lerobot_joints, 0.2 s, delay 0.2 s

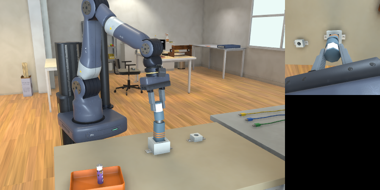R joints -18 20 92 0 59 -163, 470 130 182, 14 4 -99, 2 -100 -4, 36. Torso joints 502. Camera 1214 -432 480, -81 53 -26, 55 83 -1
{"j1.pos": -17.7, "j2.pos": 20.1, "j3.pos": 92.2, "j4.pos": -0.4, "j5.pos": 59.2, "j6.pos": -163.3, "grip.pos": 32, "t1.pos": 501.7}

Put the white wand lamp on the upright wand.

{"j1.pos": -17.7, "j2.pos": 24.9, "j3.pos": 85.8, "j4.pos": -0.4, "j5.pos": 68.0, "j6.pos": -163.4, "grip.pos": 0, "t1.pos": 501.7}
